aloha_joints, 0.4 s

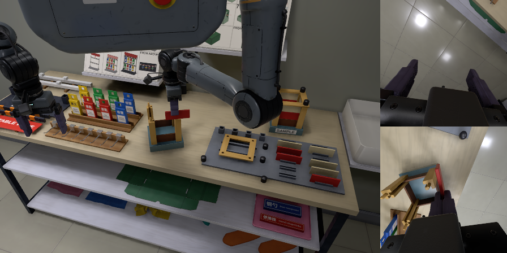R joints -14 7 -29 110 -11 -95 129, 293 -82 985, 0 -1 -100, -100 -2 0, 5. L joints 47 83 -104 139 -49 -43 130, 150 320 1050, 0 0 -100, 0 -100 0, 94. Torso joints 687. Base. Camera -544 -45 1555, 79 -9 -61, -12 -99 -1
[0.822, 1.440, -1.813, 2.423, -0.852, -0.754, 2.272, 1.00, -0.239, 0.119, -0.501, 1.922, -0.191, -1.662, 2.259, 0.05, 0.687, 0.000, 0.000, 0.000]

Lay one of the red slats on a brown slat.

[0.821, 1.441, -1.813, 2.423, -0.852, -0.753, 2.271, 1.00, -0.112, 0.048, -0.590, 1.799, -0.183, -1.685, 2.269, 0.00, 0.687, 0.000, 0.000, 0.000]
